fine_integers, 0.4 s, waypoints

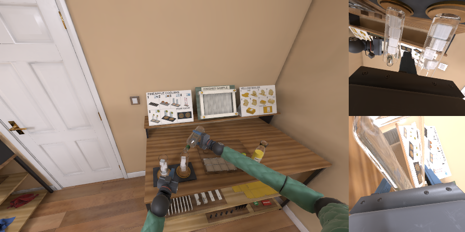R 805 -335 192, 83 55 -3, 9 -8 99, 75. L 590 -117 125, 87 -48 -14, 48 88 0, 0. Base. Camera 147 -27 802, 84 -19 -51, -22 -97 0
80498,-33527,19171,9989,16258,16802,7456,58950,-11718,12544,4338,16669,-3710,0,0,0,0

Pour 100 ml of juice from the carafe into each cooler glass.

80570,-33543,20450,9240,16229,16483,5538,58935,-11701,12559,4339,16668,-3709,30,2,-1,2
